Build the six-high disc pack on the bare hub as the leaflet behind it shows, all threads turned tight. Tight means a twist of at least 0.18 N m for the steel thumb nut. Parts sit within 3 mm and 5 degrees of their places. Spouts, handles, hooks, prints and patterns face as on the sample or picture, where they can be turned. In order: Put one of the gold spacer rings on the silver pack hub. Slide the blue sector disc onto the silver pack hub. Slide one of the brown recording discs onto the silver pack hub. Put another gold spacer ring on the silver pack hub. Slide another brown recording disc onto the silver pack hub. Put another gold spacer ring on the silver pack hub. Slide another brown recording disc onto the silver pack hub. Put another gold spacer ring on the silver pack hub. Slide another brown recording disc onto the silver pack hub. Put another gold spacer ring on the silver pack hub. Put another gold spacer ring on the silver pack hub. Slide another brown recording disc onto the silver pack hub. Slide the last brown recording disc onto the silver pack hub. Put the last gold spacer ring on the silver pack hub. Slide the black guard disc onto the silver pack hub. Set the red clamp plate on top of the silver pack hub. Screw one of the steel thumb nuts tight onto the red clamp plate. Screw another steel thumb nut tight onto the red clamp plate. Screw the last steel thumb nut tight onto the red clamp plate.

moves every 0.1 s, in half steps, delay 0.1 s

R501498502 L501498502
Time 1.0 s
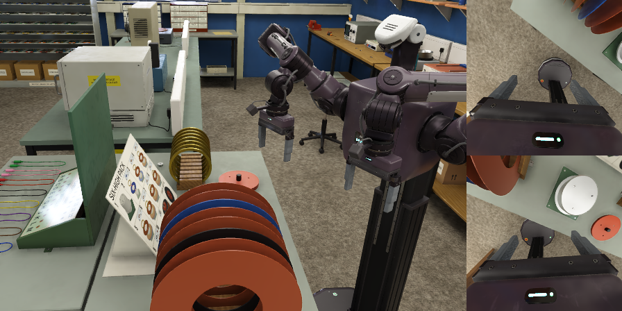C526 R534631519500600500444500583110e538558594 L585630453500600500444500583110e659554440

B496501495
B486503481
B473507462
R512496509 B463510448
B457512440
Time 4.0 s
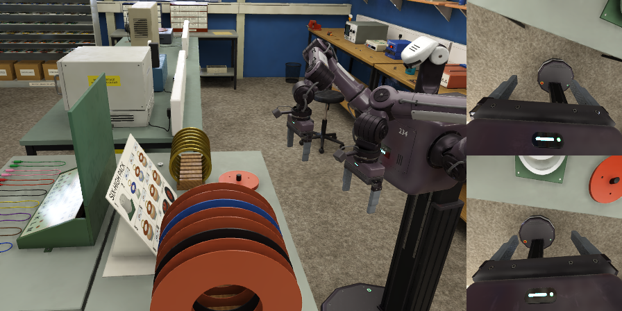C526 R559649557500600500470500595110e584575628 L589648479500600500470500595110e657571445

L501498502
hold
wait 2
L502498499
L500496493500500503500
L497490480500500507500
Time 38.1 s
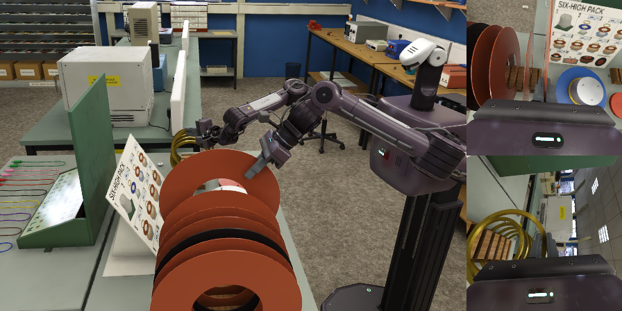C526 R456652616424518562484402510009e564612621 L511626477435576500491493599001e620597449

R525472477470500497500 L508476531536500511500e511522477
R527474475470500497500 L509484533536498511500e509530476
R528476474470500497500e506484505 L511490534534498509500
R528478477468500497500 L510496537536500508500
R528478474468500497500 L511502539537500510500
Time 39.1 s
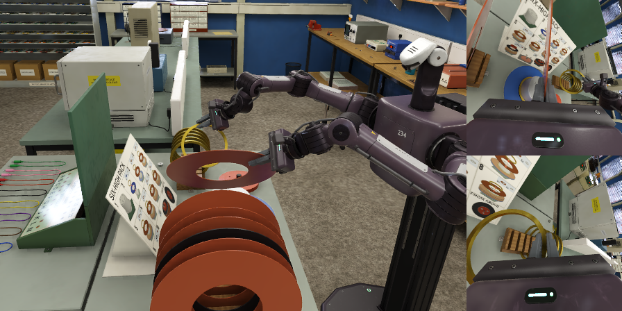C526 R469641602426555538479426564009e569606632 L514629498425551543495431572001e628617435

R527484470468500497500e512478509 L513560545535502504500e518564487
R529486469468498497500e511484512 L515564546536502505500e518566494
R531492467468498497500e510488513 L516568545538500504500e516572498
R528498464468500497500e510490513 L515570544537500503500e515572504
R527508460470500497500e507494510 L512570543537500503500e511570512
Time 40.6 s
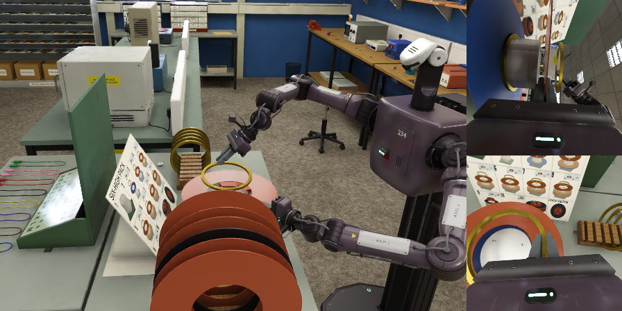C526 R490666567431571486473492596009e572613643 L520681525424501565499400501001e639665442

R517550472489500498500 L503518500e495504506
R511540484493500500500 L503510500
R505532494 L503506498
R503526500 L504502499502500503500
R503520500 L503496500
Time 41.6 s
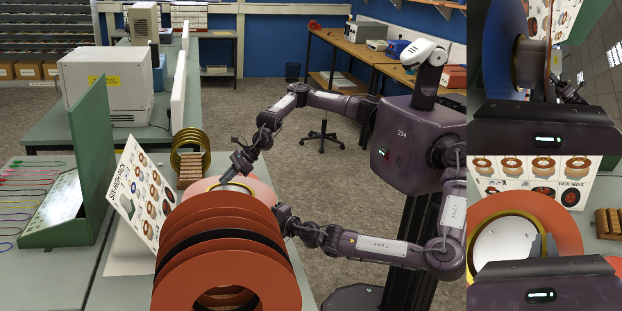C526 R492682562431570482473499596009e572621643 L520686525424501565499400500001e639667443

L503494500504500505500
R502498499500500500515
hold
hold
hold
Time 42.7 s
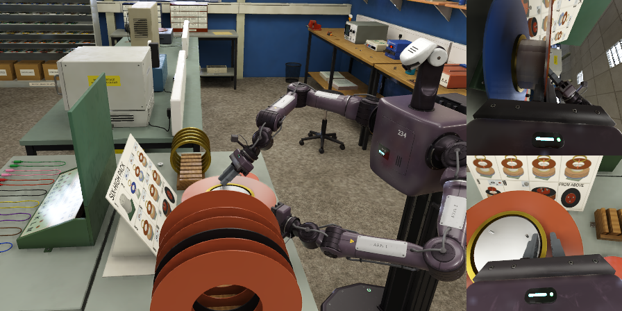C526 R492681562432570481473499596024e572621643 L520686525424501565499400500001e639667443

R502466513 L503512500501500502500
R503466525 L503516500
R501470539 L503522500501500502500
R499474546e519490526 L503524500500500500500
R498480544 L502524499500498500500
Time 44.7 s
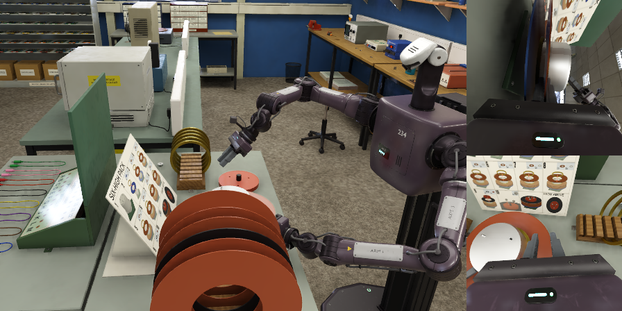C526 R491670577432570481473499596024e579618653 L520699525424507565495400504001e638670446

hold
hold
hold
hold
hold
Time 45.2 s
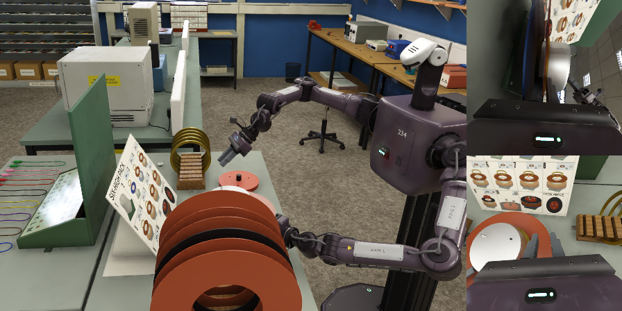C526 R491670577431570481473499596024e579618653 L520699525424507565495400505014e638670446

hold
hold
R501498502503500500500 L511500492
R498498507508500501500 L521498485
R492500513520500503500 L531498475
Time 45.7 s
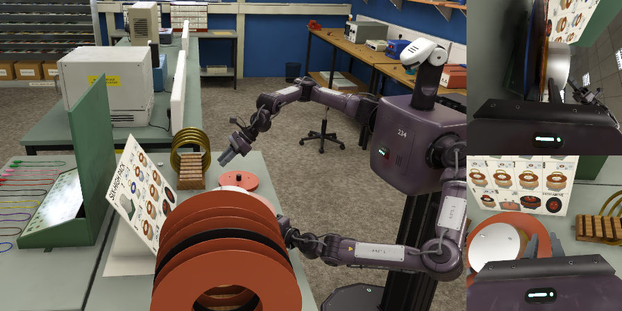C526 R490670578431571483473497596024e579618653 L521699524424507564495400504016e639670445

R484500519530500503500 L542498466
R479502525534502502500 L552502456e539482466
R475502531535502504500 L556504451
R473500535536502505500 L552500449492502499500
R473500537536502505500e479484461 L544490452483502498500
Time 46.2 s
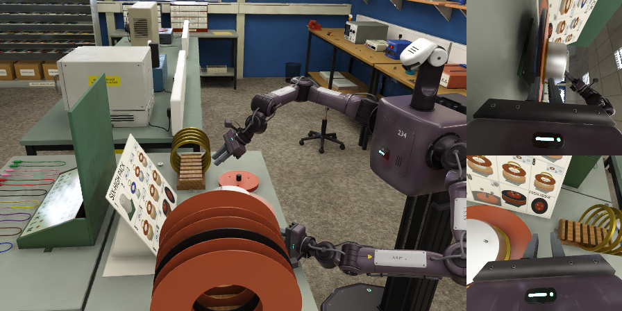C526 R484671584429571504474469592024e574616646 L534700513424508564494400505015e649666438

R471502539536500505500 L529478456474502499500
R470500537535500504500 L517466460468502497500
R470502537537502503500 L509452461465502496500
R469502538538502504500 L503444463463502497500
R469502538536502505500 L501440464465504496500
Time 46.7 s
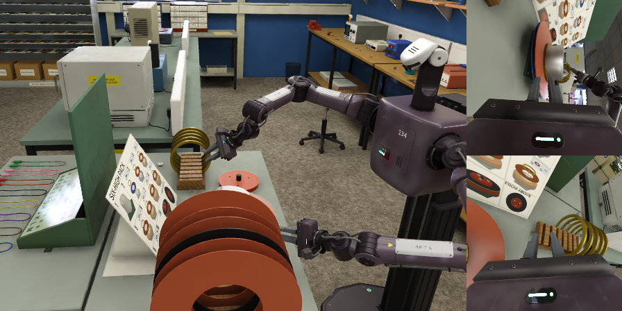C526 R474672596427561530477436573024e568613635 L539689500426530560492407536015e658650427

R470498537535502504500 L499436466464504495500
R470498537535502504500 L497432465462502496500e487450490
R471498539536500505500 L495430464463502497500e478450494
R471498539536500505500 L494432465465502496500
R470498537535502504500 L494430465464502495500
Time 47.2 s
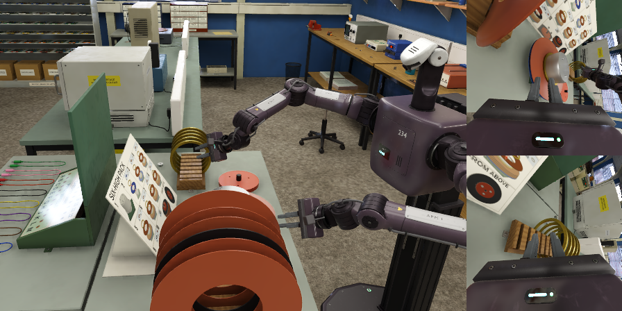C526 R465672606425544549481414547024e565614625 L538671490428551547490425566015e656636424

R472498536535502504500e484510452 L493430463464502495500
R472498536535500504500 L493430463465502496500
R475496536536500505500 L494430465463502497500
R477498537535500504500 L492430466462502496500
R479496535532500503500e493530478 L489432466464502495500
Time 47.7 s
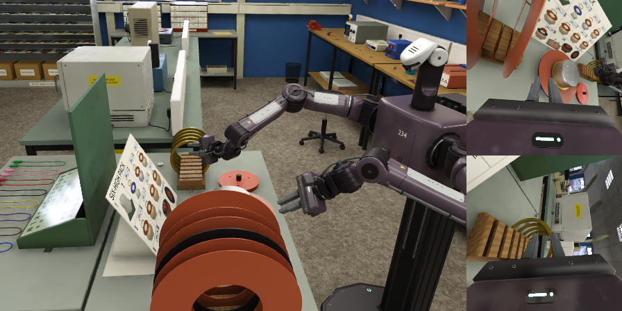C526 R457672615424524561484403518024e563616617 L535654480431566530490450586015e648627425

R482496536530502503500e496536488 L489436466464504495500
R489498536520502503500e500526500 L489442466462502496500e457442527
R497496532510500503500e502514513 L488446467463502497500e465432526
R500496530e503508518 L483454468465502496500e470432530
R502498526e504506515 L479466471466502498500e469440533
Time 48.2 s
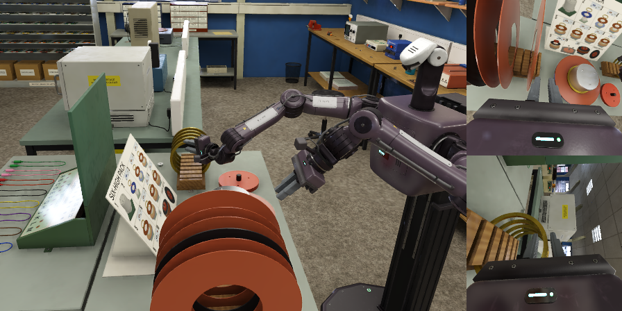C526 R453672625425510565486401499024e562622619 L531637470435576505491486599015e636608432

R501498519 L469490475470502497500e471456531
R501498512 L462514479479500498500e470472527
L452540483490500500500e468496521
R504498502 L449558488
L455560493500500500500
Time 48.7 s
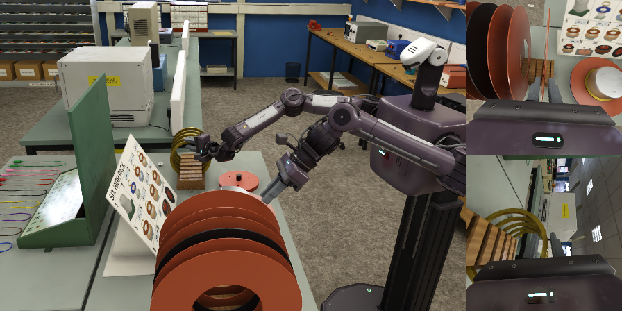C526 R453672628424510565486401499024e563622621 L520641465436577493492503600015e631602437

L463548497
L473534497
L484522499
L494512499
hold
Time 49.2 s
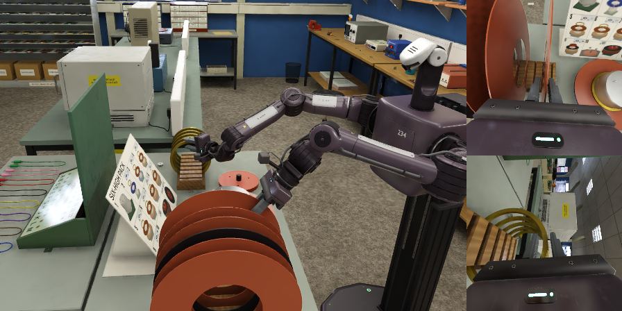C526 R453672628424510565486401500024e563622621 L512652464436577493492503600015e624607440

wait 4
L503500500
hold
hold
hold
R504498499502500499476 L503498500500500500484
hold
hold
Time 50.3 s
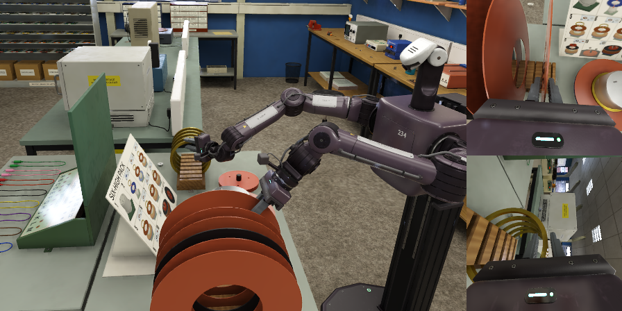C526 R453672628424510565486401499024e563622621 L511652464436577493492503600015e624607440

hold
hold
hold
R503500500500500500500
hold
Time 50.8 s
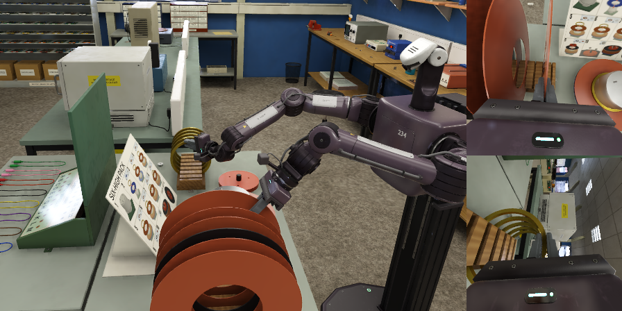C526 R452671628424509565486401499009e563622621 L511652464436577493492503600001e624607440

hold
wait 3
R506490501 L503488500
R506478501 L504474502
R504458499 L504452502
R504444499 L504436502
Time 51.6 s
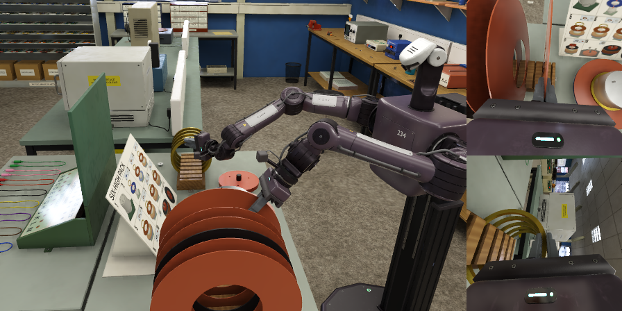C526 R452669628424510565485401499009e563621622 L511649464438578493492503600001e623606441

R508436497498500501500 L504422502499500506500
R509436496494500502500 L504416505502500506500
R513446488487500500500 L504424509509500506500
R517458482482500499500 L506436518518500507500
R521468477476500498500 L506454525524498509500
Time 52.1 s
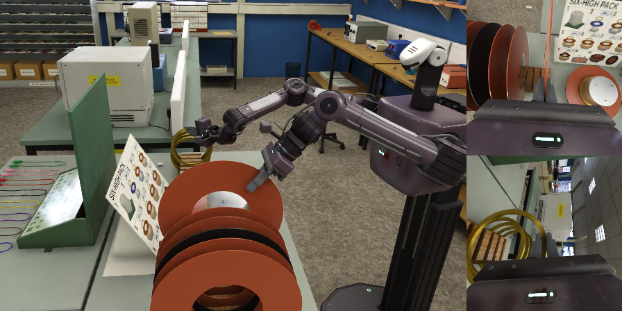C526 R454654626424515564485401506009e565613626 L512630466436577497492498600001e623599445

R524472472473500497500e502488503 L505468531532498509500
R527474470472500499500e504486502 L507482537534500509500
R526476468470498497500 L507486540536500511500
R528480467469498495500 L509494543534498509500
R528480467468500497500 L510498547536500508500
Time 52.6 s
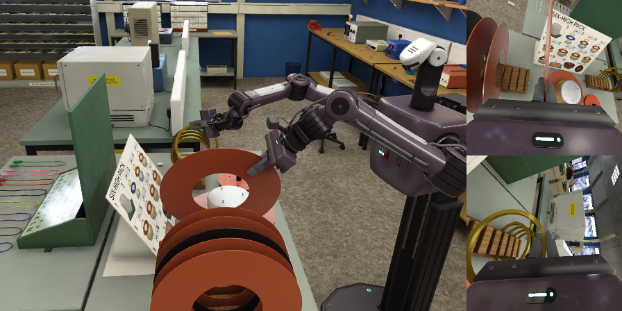C526 R460648618424534556482407532009e568609631 L512624476430569519492466594001e626603441

R528480467468500497500 L510502547536500508500
R529482466468500497500 L509508546536500508500
R528482464468500497500 L511516549536500508500e511548482
R528482464466500498500 L513524550536500508500e514552482
R528482464466500498500 L512536553538500507500e515560484
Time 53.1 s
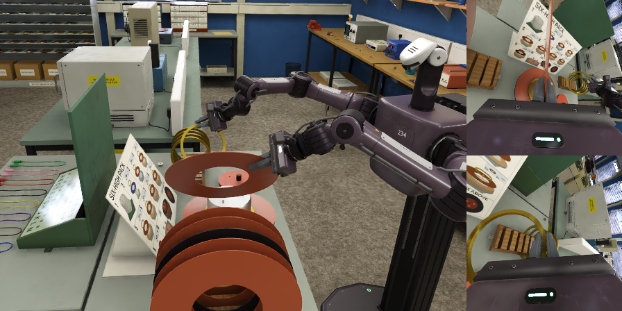C526 R467643609426552542479422559009e569607634 L514627490426554540495436577001e629615435

R530484463468498497500 L513548555536500505500
R529486461468498497500 L513556555535500504500
R530488463468500497500e508488504 L512562556537500503500
R527490460468500497500e511482504 L512566556538500504500e510566500
R528494457468498497500e510486507 L515570554536502505500e511566504
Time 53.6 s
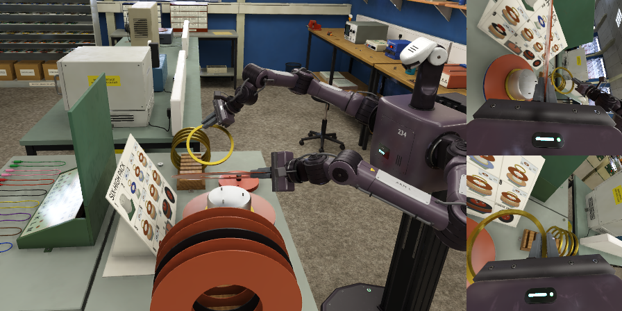C526 R474640598427565523476445580009e572605638 L517643505424535555496414550001e634633431

R529504456469498495500e509490508 L514568549536502505500
R530514453470500497500e506496508 L513572550537500503500
R529528449473500497500e499510506 L511570549537500503500
R530542446475498496500e498520507 L511568544535502504500
R530552446476498498500e495526506 L509564536532500503500
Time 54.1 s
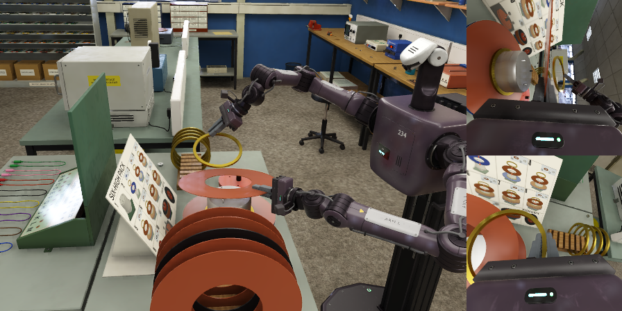C526 R482645585429571503474470592009e574604641 L519663519424512564499402518001e638651434

R528558444476500498500e491530502 L510558530527500503500
R528562444479500498500e492528499 L507548520517500502500
R528564444480498497500e490534497 L504540509510500503500
R525562447482498499500 L504532502
R524560452483498500500 L503530500
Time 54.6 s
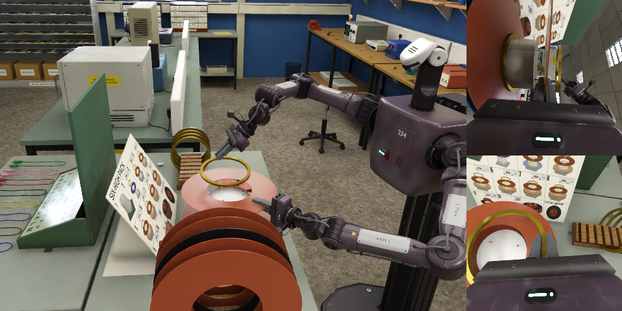C526 R488662570431572489473490596009e573612643 L520679525424501565500400501001e639664441

R520556460486498498500 L503522500
R516550471489500498500 L504518499
R510542483 L504512499504500502500
R506534495 L502508499
R504526499
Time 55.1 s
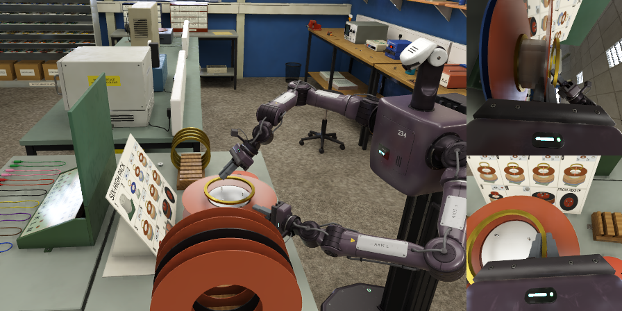C526 R492677562431571482473499596009e572619643 L521685525424500565500400500001e639667443

R504520499
R503514500
R503508500497498500500
R503502500
R504498499
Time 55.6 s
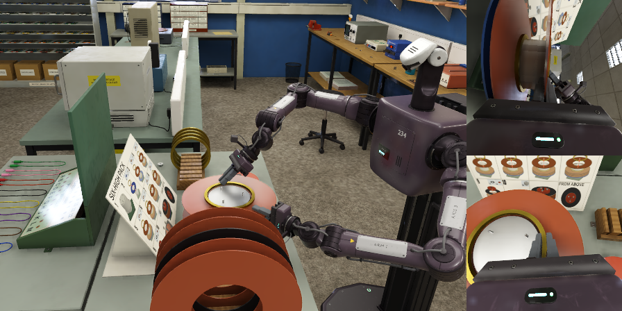C526 R492682562432571481472500596009e572622643 L520686525424501565499400500001e639668443

hold
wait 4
L504494499
hold
L502496499502500503500
L502496499
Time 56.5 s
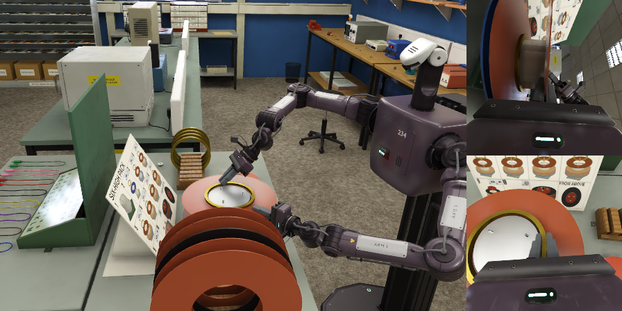C526 R492682562432571481472500596009e572622643 L520685525424501565500400500001e639668443

hold
R503498500500500500515
hold
hold
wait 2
L503492500
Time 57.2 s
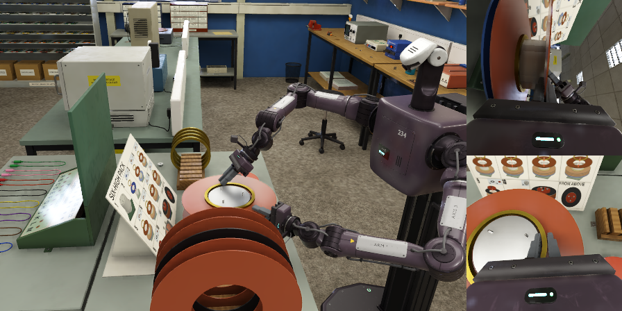C526 R492682562432571481472499596020e572622643 L520686525424501565499400500001e639668443

hold
hold
R504492499 L503496500
R504486499 L503498500
R503478500 L503502500
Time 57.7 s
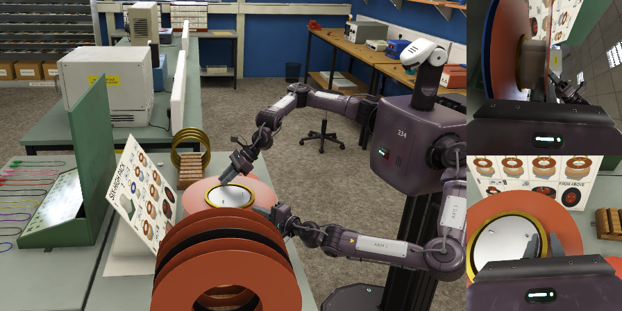C526 R492681562432571481472500596024e572621643 L520686525424501565499400501001e639668443

R502472506e498486497 L503508500502500503500
R501468514e502484503 L504516499501500502500
R502466526 L504520499500500500500
R501470539 L503522500500500500500
R501474544 L503524500500500500500
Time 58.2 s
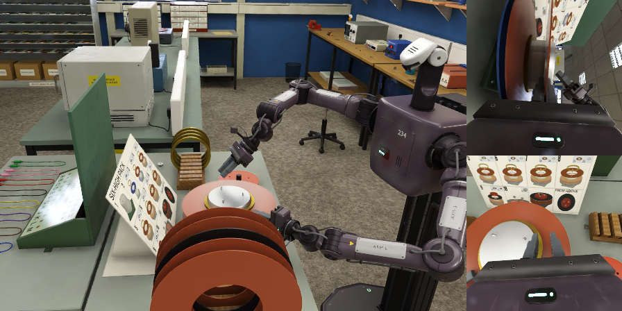C526 R492674566432571481472500596024e574619646 L520691525424503565497400502001e639669444

R498480544 L503520500500500500500
R500484537 L502516499
R502488526 L502508499502500503500
R502492516 L503504500501500502500
hold
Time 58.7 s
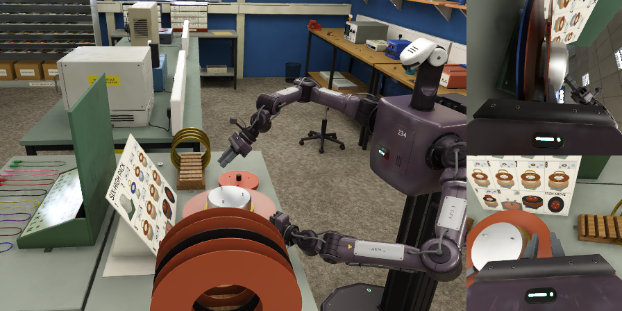C526 R491670576432571481472500596024e579619653 L520697525424507564495400504001e639670445

R503496500
L503496498
hold
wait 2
L502498499500500500514
hold
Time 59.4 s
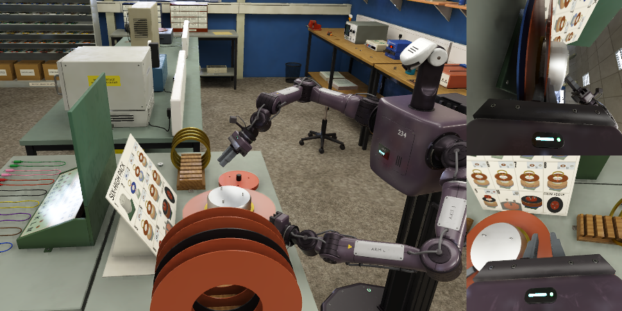C526 R491670577432571481472500596024e579619653 L520697525424507565495400504001e638670445

hold
L504500499
L504498499
hold
hold
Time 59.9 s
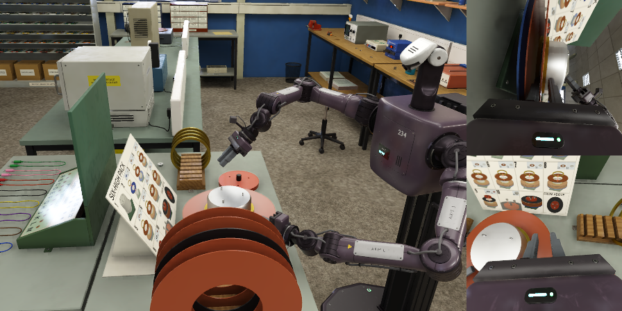C526 R491670577432571481472500596024e579619653 L520697525424507565495400504016e638670445

hold
R500498503506500501500 L511498492
R497498510511502502500 L520498483
R492500516520502503500 L531498475e521488477
R485500526528500504500 L542498466
R478502534532500503500e481482471 L552502456
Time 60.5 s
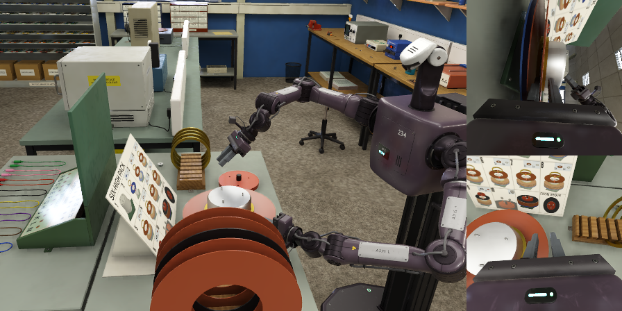C526 R489670579431571487473491596024e578618651 L524697522424507565495400504016e642669443

R476500538535502504500 L556504451498500501500
R474500539536502505500 L551500447492502499500
R471502541536502505500 L544492445483502498500
R469502545537502503500 L530478446474502499500
R470502547537502503500 L519466449468502497500
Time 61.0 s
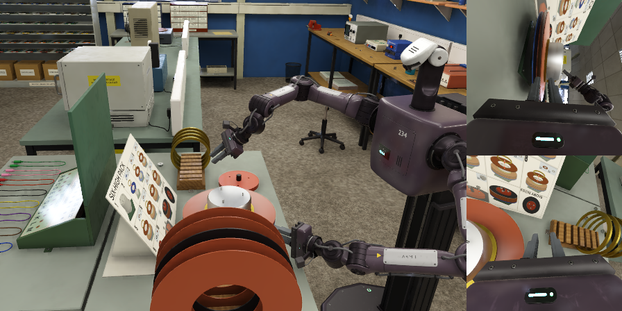C526 R481671590428569511475459588024e573614644 L537697509424512564494401511015e655661433

R469500545535500504500 L511454447465502496500
R470500547536500505500 L506446448465504496500
R470500547536502505500 L502442449465504496500
R469500545535502504500e483496463 L499438448462502496500
R469500545535500504500e484494465 L497436445462502496500
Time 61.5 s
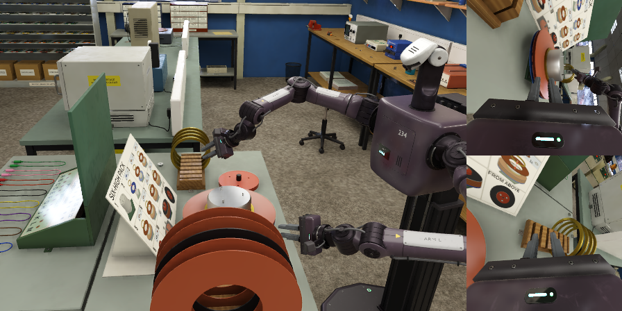C526 R471672604426557537478429566024e568613635 L539683492427537557491411546015e661643425

R469498545536500505500 L497432445465502496500
R470498547536502505500 L495432446465502496500e484456495
R471498544535502504500 L496432448464504495500
R471498544535500504500 L495432446462502496500
R471498544536500505500 L494432448463502497500
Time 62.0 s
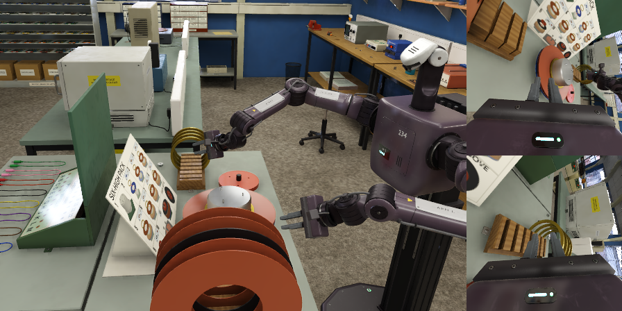C526 R463672615425540553481411541024e566614628 L538666478429555544490430571015e659633423

R473496545536502505500 L494432448465502496500
R477496542535502504500e488528474 L494434445464502495500
R480498540532500503500e492530486 L492434446464502495500
R484498542530500503500e497528492 L492436449462502496500
R489496538520500503500e498522501 L490442450462502496500
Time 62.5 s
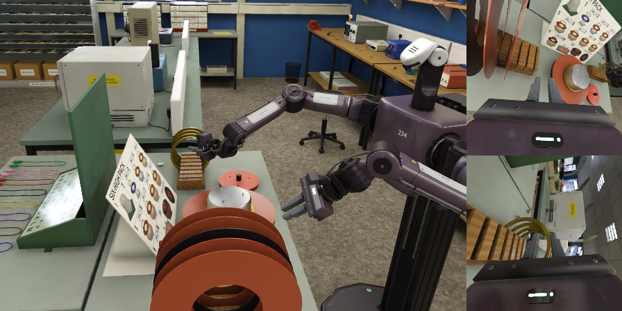C526 R454672628424515564485401506024e563620623 L535646462433571521490462592015e648620425

R495496536510500503500e502514509 L489448451465502496500e460448520
R498496531504500502500e503506510 L483456453465502496500e468444524
R503498525 L478468457466502498500e469448523
R503498518 L471492464470502497500e469462523
R501498512 L463516470479500498500e465482521
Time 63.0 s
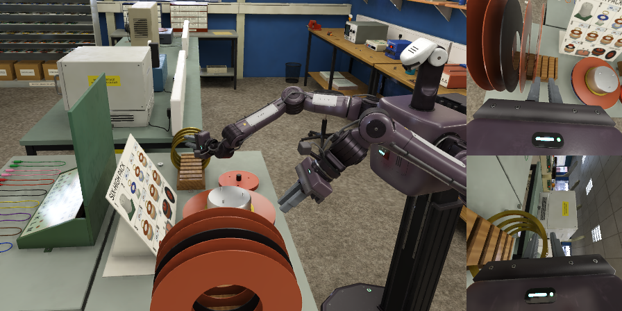C526 R452672636424510565486401499024e564621626 L531635450435576500491493599015e641609430

Re500508500 L453540480487500500500e461506519
L448558491e462518516
R503498500 L454558495e466518515
L462548496e468524514
L476534498
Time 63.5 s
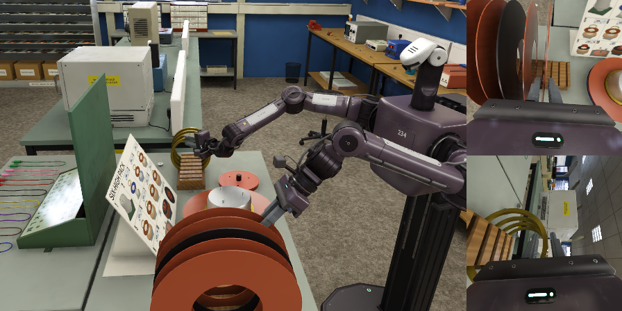C526 R452672637424510565486401499024e565622628 L518646445436577492492503600015e633609434

L484522499
L494510499
hold
hold
hold
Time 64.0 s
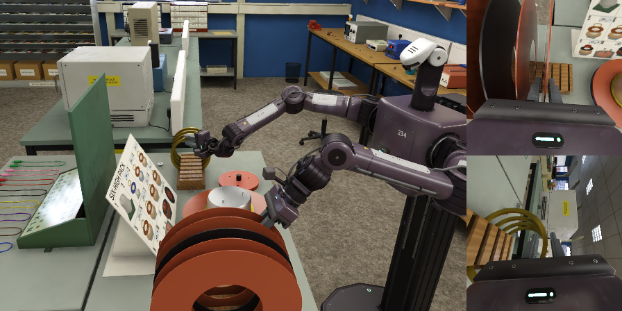C526 R452672638424510565486401499024e565622628 L513652444436577492492503600015e629612435

R504498499500500500476 L503498500500500500484
hold
R503496500
R503496500
hold
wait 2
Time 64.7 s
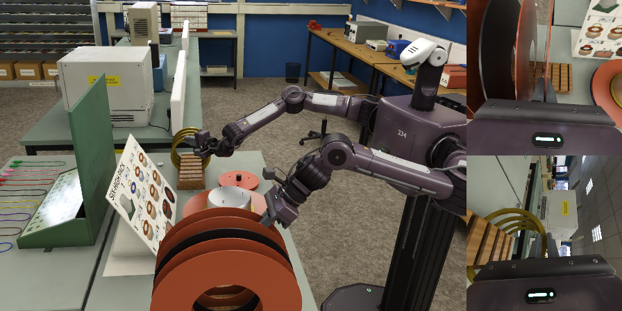C526 R452671638424510565487401499009e565621628 L513652444436577492492503600001e629612435

hold
hold
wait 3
R504490499 L503486500
R504478499 L503472500
R503458500 L501450502
